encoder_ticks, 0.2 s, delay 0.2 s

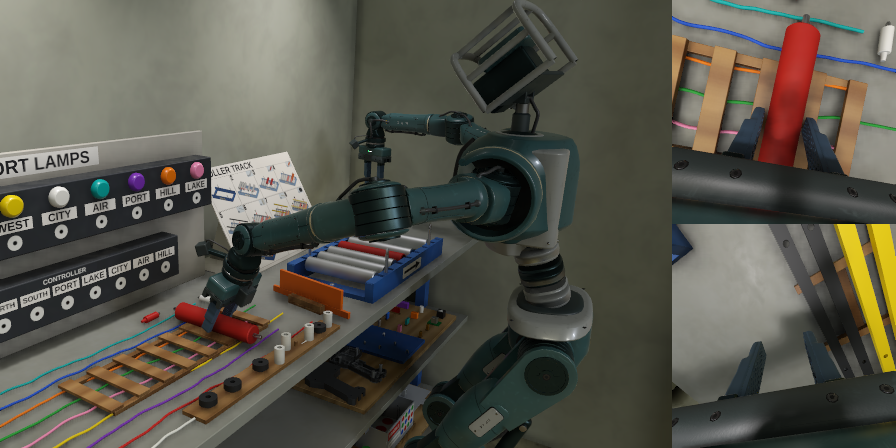R joints 107 54 -116 45 -75 89 -76, 528 -550 971, 0 0 -100, 90 -43 0, 44. L joints 102 68 -122 92 -94 44 17, 536 410 853, 43 -7 -90, -16 -99 0, 44. Torso joints 356. Base. Camera -70 1342 1365, 35 -90 -27, -93 -37 4
3268,2667,730,2562,1197,3060,1182,44,3210,2824,655,3098,978,2547,2246,44,356,0,0,2048

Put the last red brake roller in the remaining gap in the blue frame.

3268,2667,730,2562,1197,3060,1181,44,3202,2817,656,3088,980,2539,2244,24,356,0,0,2048
